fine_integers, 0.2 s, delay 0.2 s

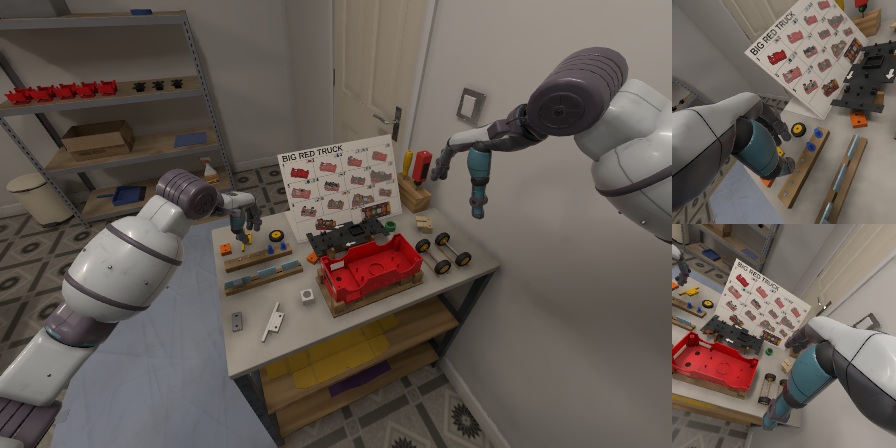R 682 -245 340, 0 0 -100, 96 29 0, 119, tips 21 -14 152, 30 130 154, 6 130 154. L 760 264 139, 6 -1 -100, -98 18 -7, 31, tips 22 -32 154, 33 -82 155, 9 -83 155. Base. Camera 194 2 663, 76 2 -66, 2 -100 0
68161,-24487,33990,-18717,-25228,-48,11900,2137,-1371,15187,2991,12970,15356,578,13035,15448,75999,26373,13905,-19861,23801,-792,3057,2161,-3166,15357,3340,-8204,15472,934,-8321,15457,0,0,0

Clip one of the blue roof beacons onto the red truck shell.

68153,-24476,33989,-18711,-25224,-67,11900,2124,-1353,15192,2996,12954,15362,572,13022,15453,78167,23546,10123,-19457,24002,-895,1782,2176,-4322,15087,3340,-7531,15319,922,-7659,15307,-12,-10,1
